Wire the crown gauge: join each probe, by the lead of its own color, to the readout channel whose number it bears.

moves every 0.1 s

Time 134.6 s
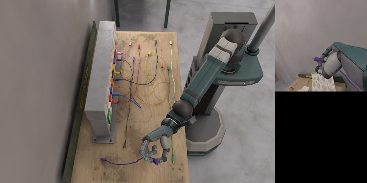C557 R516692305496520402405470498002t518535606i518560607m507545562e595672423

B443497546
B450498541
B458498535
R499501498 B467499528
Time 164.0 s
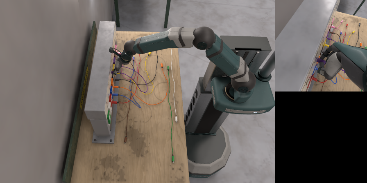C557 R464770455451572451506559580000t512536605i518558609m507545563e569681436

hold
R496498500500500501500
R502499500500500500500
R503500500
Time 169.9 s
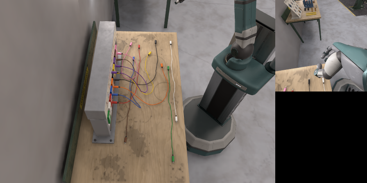C557 R566757598434575500545539580013t517527606i517567608m506543574e625661506

R499509497503493496500
R499514496505489494500i500501500
R499517495507486493500
R498518494507484492500
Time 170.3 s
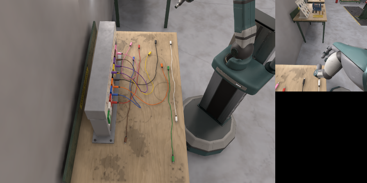C557 R566763596441581496533529590015t517525606i517568608m506543574e624662507

R498518494507484492500
R498519494507484492500
R499519494507484492500
R499519494508484492500
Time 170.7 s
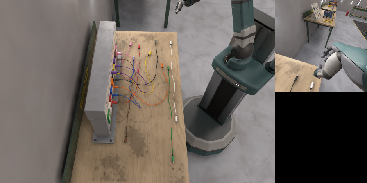C557 R566772593453588492513516598015t517525606i517568608m506543574e622664510

R498518494508485492500
R498518494507485492500
R499518494507485491500
R499518494508485491500
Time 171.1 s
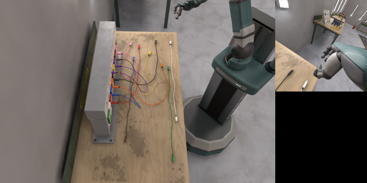C557 R566780591467594493492504600015t517525606i517568608m506543574e620666513

R498518494508485492500
R498518494508485492500
R498518493508485491500
R498518493508485491500
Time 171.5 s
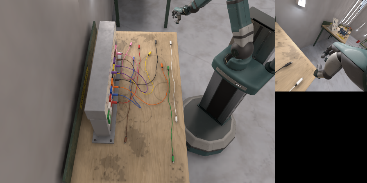C557 R566788588480598499470495595015t517525606i517568608m506543574e617668516

R498518494508485491500
R498518494508485491500
R498518494508486492500
R498518493508486492500
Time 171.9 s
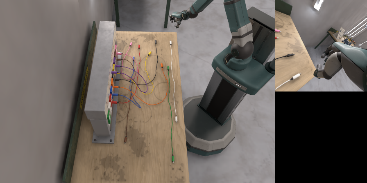C557 R565795586492599508449489585015t517525606i517568608m506543574e614672519

R498518494509485491500
R498518494509485491500
R498518494509486491500
R498518493509486491500
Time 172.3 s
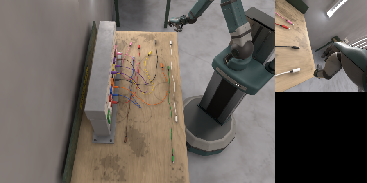C557 R565802584501598518433487573015t517525606i517568608m506543574e610676522

R498518493509486491500
R498518493509486491500
R498518494509486491500
R498517494509486491500
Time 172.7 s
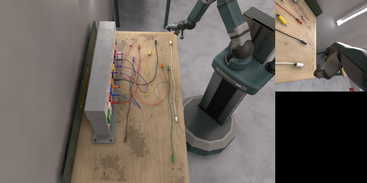C557 R565811582510593534416489553015t517525606i517568608m506543574e606681525

R498518493509486491500
R498518493510486491500
R498517494510487492500
R499516494509488492500
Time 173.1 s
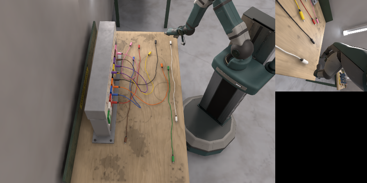C557 R564818580513586550406495534015t517525606i517568608m506543574e601687527

R499514494507490493500
R499510496505493495500
R499507497504495497500
R499505498503497498500
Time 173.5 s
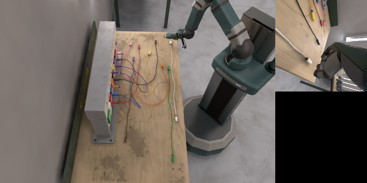C557 R564822579513581557403499524015t517525606i517568608m506543574e598691529

R499503499502498499500
R500501500501499499500
hold
hold
hold
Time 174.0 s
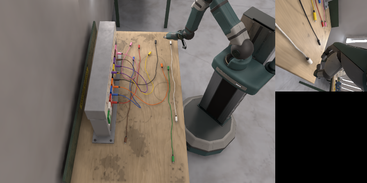C557 R564822579513580558403500522015t517525606i517568608m506543574e598692529

R501511500
R502521500
R501525501
R500523501t500505500i500495500
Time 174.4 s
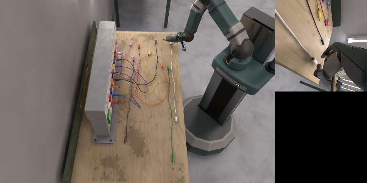C557 R564828579514580558403500523015t517525606i517568608m506543574e596698532

R500517500
R500511499i501495500
R500506500i501495500
R500503500t501501500i501495500
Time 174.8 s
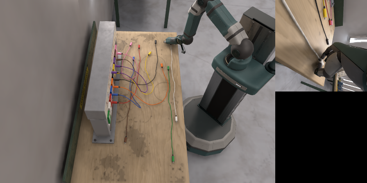C557 R564834579514580558403500523008t517530606i518563608m506543574e594703534

R501502499t500502500i500495500
R501503499t500503500i500495500
Rt500504500i500495500
Rt500499500i500499500
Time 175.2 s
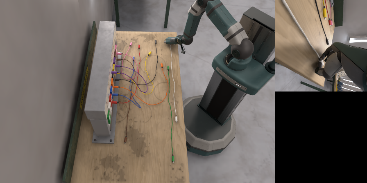C557 R564834579513580559403499523004t517533606i518559608m506543574e594703534

Rt501501499i501498499m500500499
Rt501504498i501495498m501500497
Rt501505497i501494497
Rm500500497
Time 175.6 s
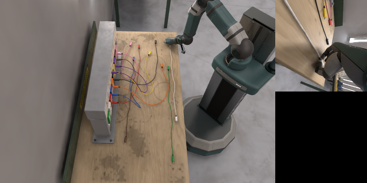C557 R564835579513580559403500523002t518534605i518559607m507543571e594703534

Rt500505499i501494498m500500497
Rt500506498i501492497m500500497
R501499499t500509496i502489495m500500497
R501495499m500500497
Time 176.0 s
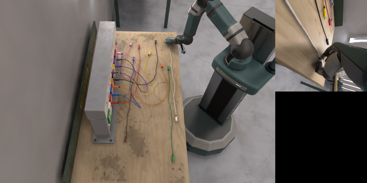C557 R564834579513580558403500523002t518534606i518559608m507543568e594703534

R501489500t500510496i502488494m500500497
R500483498t500507497i502491495m500500497
R497479489500497499500t500504498i501494497
R494478478500494497500m500501498
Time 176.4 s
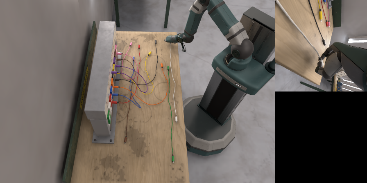C557 R564828577513580559402500521002t518534606i518558608m507543564e595697531

R491479465500491497500
R488481456501488497500t500505498m500501499
R486484451501487496500m500501499
R485487450501486496500t500506498i502492496
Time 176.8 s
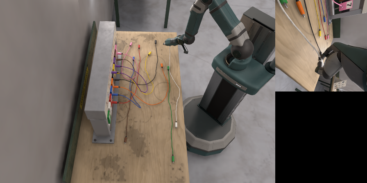C557 R559820560507579561400505505003t518534606i518558608m506545563e593687521

R484490449501485496500t500507497i502491495
R484491448501485497500t500508496i502490494
R483491448501484497500t501510495
R483492448501484496500t501511495i502489493
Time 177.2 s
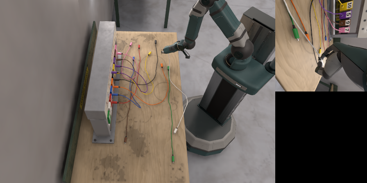C557 R552815539497577563402510483003t518534606i519558608m506545562e589681508

R483494448501483496500
R482494448501483497500
R482494448502483497500i501488493
R482494448502482497500
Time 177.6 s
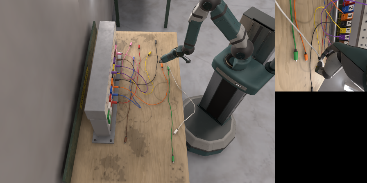C557 R545813518485576563410516460002t518534606i518558608m506545562e586678495

R482495448502482497500
R481496448502483498500
R479496448502483498500
R479496448502483498500
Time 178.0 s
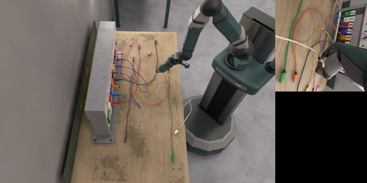C557 R537811497472575560424521439002t518534606i518558608m506545562e585676483

R479496449502483498500
R479496449502484498500
R478497449502484498500
R477497449503485498500
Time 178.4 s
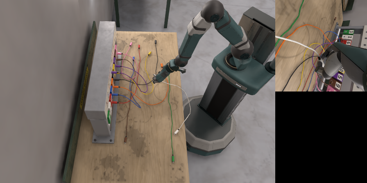C557 R527809476461574555441526423002t518534606i518558608m506545562e585675471

R477497450503485498500
R476498450503486498500
R475498451502487499500
R475498451502488499500
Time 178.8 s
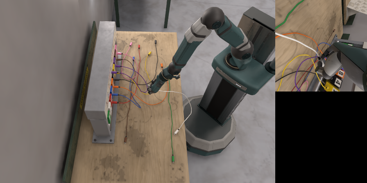C557 R517808456452572549459531414002t518534606i518558608m506545562e584677462

R474498452503488499500
R473499453503489499500
R470499454503490499500
R469499455503490499500
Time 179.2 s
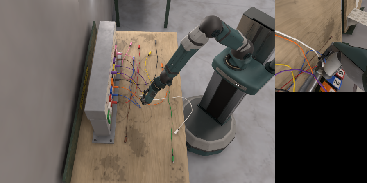C557 R506808439446572545472535410002t518534606i518558608m506545562e581682454

R467499457503491499500
R465499460502492500500
R461499464502494500500
R459500470502495499500
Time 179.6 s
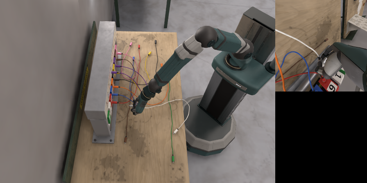C557 R489807420442570540485540409002t518534606i518558608m506545562e576692447

R463500480502497500500
R469499490502498500500
R478499497
R485500499500501501500
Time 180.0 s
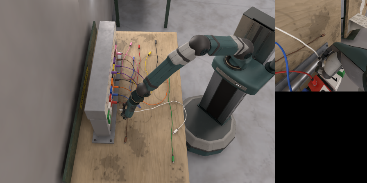C557 R475807415441570541489543410002t518534606i518558608m506545562e571702445

R492500500t500509496i502489493
Rt499505498i501492496
Rt499504498i501493496
hold
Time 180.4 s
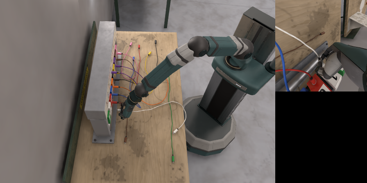C557 R473807415441570541487542410003t517534606i518558608m506545562e570703445

R500500500500500500500
R499500500501500499500
R497500500503499493500
R493500500506499487500
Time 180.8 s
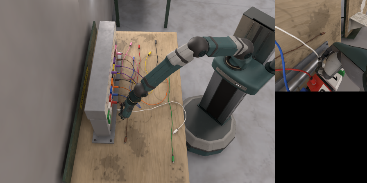C557 R473807415443571542490544411003t517534606i518558608m506545562e570704445

R491502500507498484500
R491502500507498485500t500506498i502492495
R491500501504499491500t500507497i502491494
R490499501t500508497i502490494
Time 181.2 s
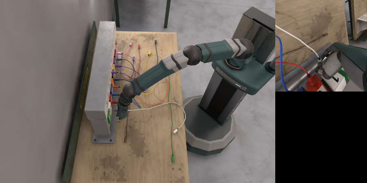C557 R469808415457577548501553415003t517534606i519558608m506545562e565718443

R491500501500501499500t500507497i501491495
R493500501t500505498i501493496
R495500500
R496499500
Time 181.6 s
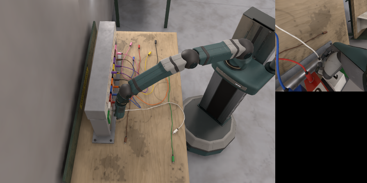C557 R466808415458577548501553415003t517534606i518558608m506545562e564724443

R497500500
R496500500
hold
Rt500507497i502492495
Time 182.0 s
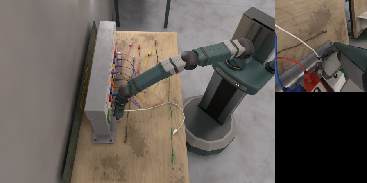C557 R465808415458577548501553415003t518534606i518558608m506545562e563727443

R499500501t500508497i502491495
Rt500509496i502490494
Rt500510495i502489493
Rt500511495i502488493
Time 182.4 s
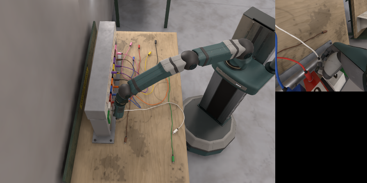C557 R465808415458577548501553415003t518534606i519557608m506545562e563726444

hold
hold
hold
R498500500498500504500t501514493i503486491m500500501
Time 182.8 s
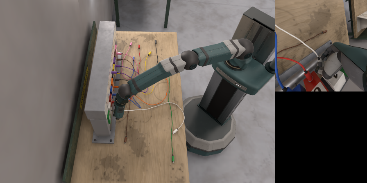C557 R465808415458577548501553415003t518534606i519557608m506545562e563726444

R497499500497500508500t502521488i505480485
R495497500t502523486i505478483
R493496500t502524486
R492496501t502523485
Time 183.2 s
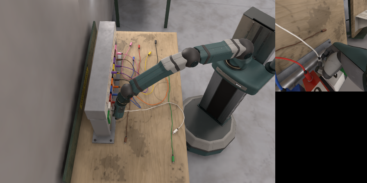C557 R464808415453575546497551414002t519534606i519558608m506545563e564722444

R491496501m500500499
R491496502499501501500
R491495502t501523485i504477484
R493496502
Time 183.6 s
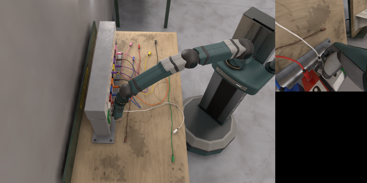C557 R463808415453575547497551414002t520535606i519558608m506545562e564724444

R492497501
hold
R492497500
hold
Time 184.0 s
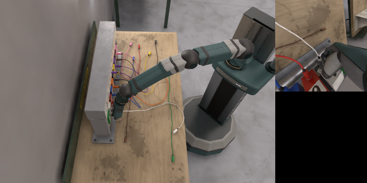C557 R463807415453575547497551414002t521535606i519558608m506545562e563725444

R491496501
hold
hold
hold
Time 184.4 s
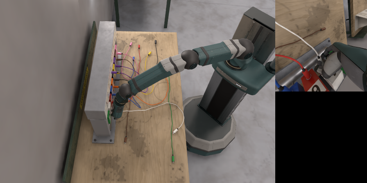C557 R462807415453575547497551414001t521535606i519558609m506545562e563726444

R498498501
R502499500500500500500
R503500500
hold
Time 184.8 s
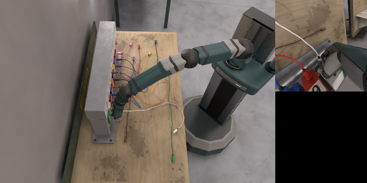C557 R463807415453575547497551414001t520535606i519558609m506545562e564723444

R501499500t501519488i504480485
hold
R501499499t501515491i503484489
Rt500505497i501494497
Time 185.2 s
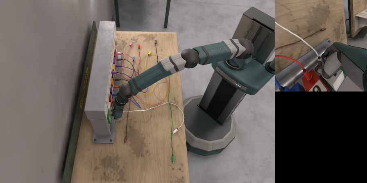C557 R463808415454575547497551414001t520535606i518558609m506545562e564724444

R500499500t500499500i500501500
Rt500497501i500503500
R500500501t500495501i500505500
Rt499490501i500510498m500499505
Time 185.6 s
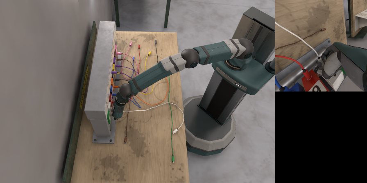C557 R463807415453575547497551414006t520532607i518561609m506545562e564723444

R501498500t498493501i499507499m500498507
R503495498t498498499i499503499m500498508
R505492495500499500500m500500506
R509489492m500501505
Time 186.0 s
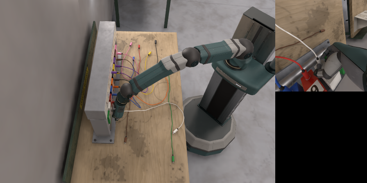C557 R465805414453575546498551414014t518527607i517567608m506543572e564721444

R512485490498501500500
R517484487495507500500
R521485484492513500500t500499500i500501500
R525490482490515500500
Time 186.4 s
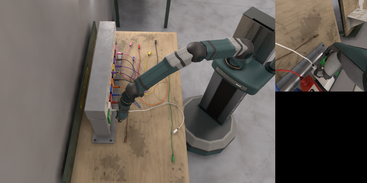C557 R471799409457578545489545412014t517527606i517567608m506544574e568709442

R526495482489515500500
R528499482489515499500
R528502483489515499500
R528504483489515499500
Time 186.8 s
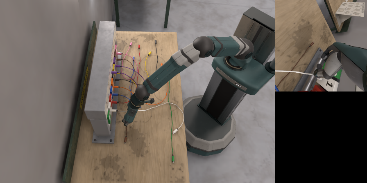C557 R484799401468586540467529410015t517526606i517568608m506544574e574699440

R528505483488515499500
R528507483488514498500
R527508483488514498500
R527508484488514498500
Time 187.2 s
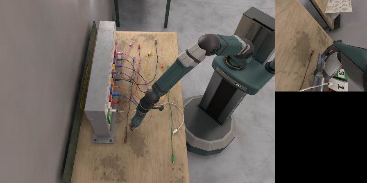C557 R495802394477592531451516414015t517526606i517568608m506544574e579693438

R528508483488513497500
R527509483488513497500
R527510483487513497500
R527510484487513497500
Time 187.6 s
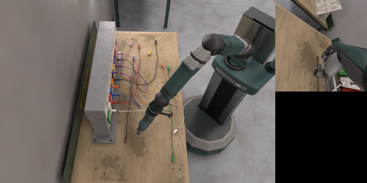C557 R508806386486598515433502425015t517526606i517568608m506544574e583690436

R527510484487512496500
R527510484487512496500
R527510483486512496500
R528510483486512495500
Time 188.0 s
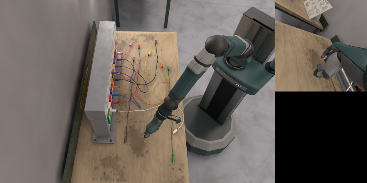C557 R520811379493600497421493439015t517526606i517568608m506544574e586689432

R528510483487511494500
R527510483487510494500
R527510483486510494500
R528510483485510494500
